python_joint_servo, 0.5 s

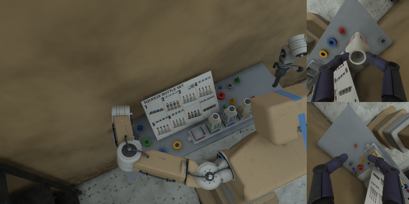R joints 125 43 -121 122 -72 17 30, 333 -297 1061, 0 0 -100, -71 71 0, 45, tips 0 -31 146, 0 30 147. L joints 110 57 -122 78 -77 13 -26, 400 502 1001, 1 1 -100, 71 71 1, 30, tips 0 23 145, 0 -24 146. Torso joints 581. Base. Camera -113 416 2286, 45 -7 -89, -40 -91 -13
right.servo_j([2.179, 0.753, -2.112, 2.135, -1.252, 0.301, 0.529])
right.gripper.move(0.045)
right.move_thumb(0.000, -0.031, 0.146)
right.move_index(0.000, 0.030, 0.147)
left.servo_j([1.913, 0.996, -2.121, 1.354, -1.341, 0.219, -0.450])
left.gripper.move(0.030)
left.move_thumb(0.000, 0.023, 0.145)
left.move_index(0.000, -0.024, 0.146)
torso.move(0.581)
base.move(0.000, 0.000, 0.000)

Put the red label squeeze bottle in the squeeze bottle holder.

right.servo_j([2.178, 0.754, -2.113, 2.136, -1.251, 0.298, 0.529])
right.gripper.move(0.046)
right.move_index(0.000, 0.031, 0.147)
left.servo_j([2.021, 0.915, -2.136, 1.862, -1.297, 0.192, 0.115])
left.gripper.move(0.016)
left.move_thumb(0.000, 0.001, 0.137)
left.move_index(0.000, 0.008, 0.132)
